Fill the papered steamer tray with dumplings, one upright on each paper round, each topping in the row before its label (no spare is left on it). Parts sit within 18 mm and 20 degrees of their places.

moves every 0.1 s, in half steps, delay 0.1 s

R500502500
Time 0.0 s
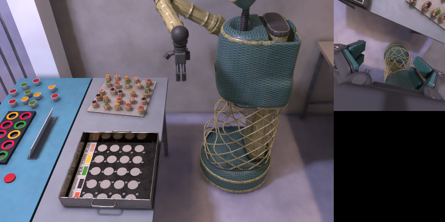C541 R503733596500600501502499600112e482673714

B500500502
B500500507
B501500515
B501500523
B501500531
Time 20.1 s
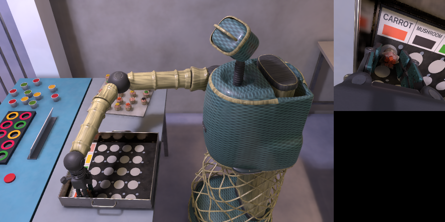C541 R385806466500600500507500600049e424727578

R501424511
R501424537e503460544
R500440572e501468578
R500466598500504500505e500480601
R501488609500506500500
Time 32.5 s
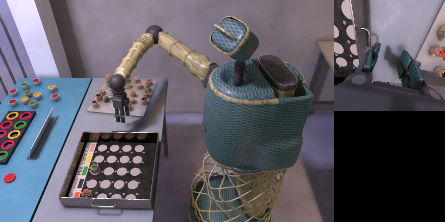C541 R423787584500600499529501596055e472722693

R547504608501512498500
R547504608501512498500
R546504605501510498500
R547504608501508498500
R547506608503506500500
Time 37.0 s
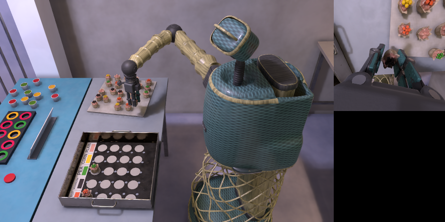C541 R432784602500600501542499591035e490728706

R459502392498490499500
R461502393497488500500
R459502392499488502500e407470421
R459502392499488502500e410478417
R459502392499486502500e416482413
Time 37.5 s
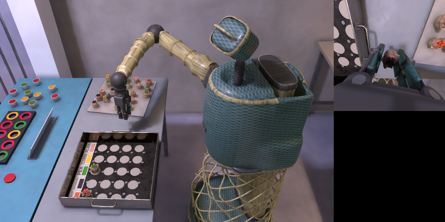C541 R421784573501600501532499595035e463719685

R459502392499486502500
R459502392499488502500
R459502392499488502500
R459502392499486502500
R459502395499486502500e441498401
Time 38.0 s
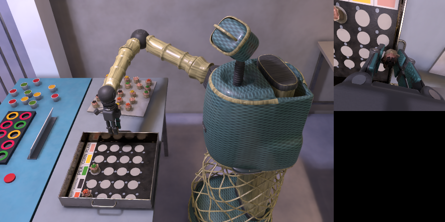C541 R409784542500600500519499598035e444713659

R458502393499488502500
R458502393499490502500
R459502392499492502500
R458504393499492502500
R458504393499492502500
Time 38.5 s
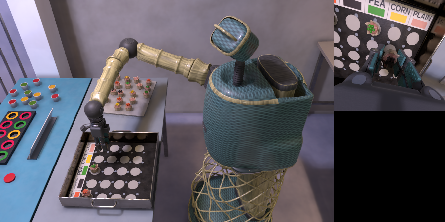C541 R398784513500600500510500599035e431713631

R456506395499494502500e471512396
R458512396499496502500
R460532400
R464550411499498502500
R475574439
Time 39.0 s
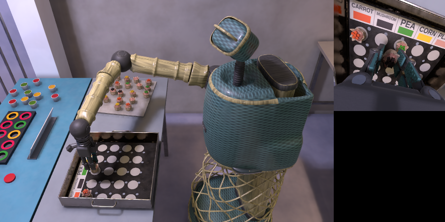C541 R389790489501600500507500600035e425718603

R485586467
R490578490
R496560499
R499540502
R499524502
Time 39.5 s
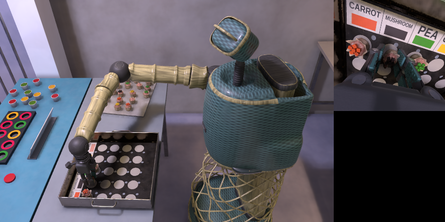C541 R387807485500600500507500600035e423727597

R499512502
hold
hold
hold
R500502500500500500517
hold
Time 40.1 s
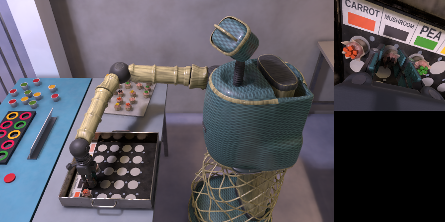C541 R387808485500600500507500600035e423727597

hold
hold
R501488498
R501466498
R502440504
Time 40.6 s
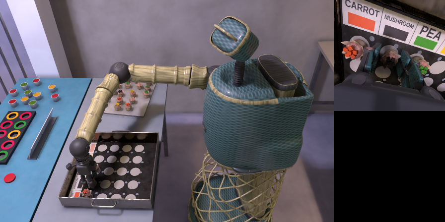C541 R387807485500600500507500600052e423726597

R504420514
R509420536
R516440569500502500500e512468574
R521466597500506500503e514484597
R523486609501508498500
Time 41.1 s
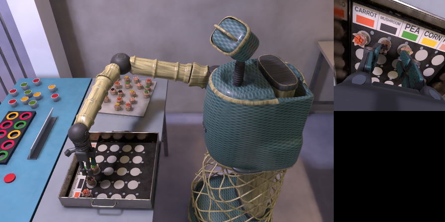C541 R389789495499600500508500600052e426716612

R524500610501510498500
R524504610501514498500
R526504611501516498500
R526502611501518498500
R526504611501520498500
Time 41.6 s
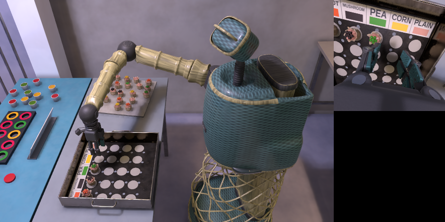C541 R396787525499600500520500598055e434715641

R524502610501522498500e546508602
R524504610501524498500
R524504613501526498500
R526504611501528498500
R524502610500528500500
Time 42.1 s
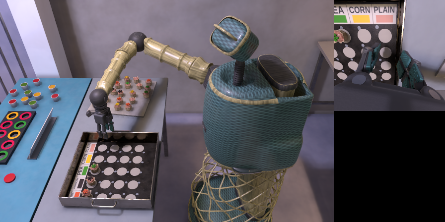C541 R403787554499600500541500591055e449716668

R524502610500528500500
R526504611501528498500e573522588
R524502610501528498500
R523502609501526498500
R525502608501526498500
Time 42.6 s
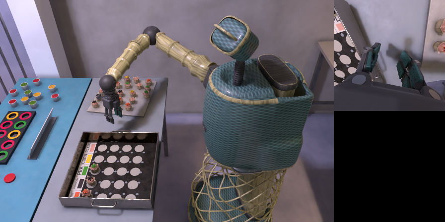C541 R410787587499600500564501577055e469721691

R525502608501526498500
R524502610501524498500
R524502610501522498500
R525502608500520500500
R524500607502518501500
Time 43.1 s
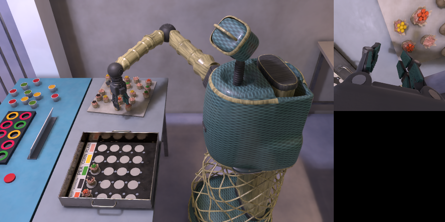C541 R417788616500600499579501561055e494729709

R525502608503516500500
R523502609501514498500
R523506609501512498500
R523512609503508500500
R521522592502506501500
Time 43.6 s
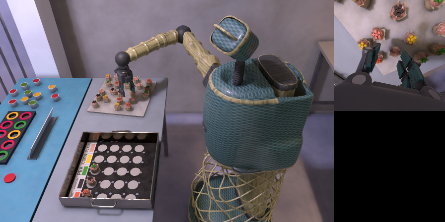C541 R423788643500600499586500551055e519740718

R515530564
R509526536
R503514513
hold
R501498498
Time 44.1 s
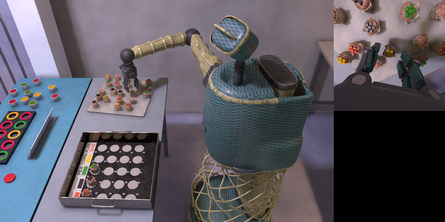C541 R425793655500600500587501550055e526744720

hold
R498516499
R498546499
R500558497
R501552498
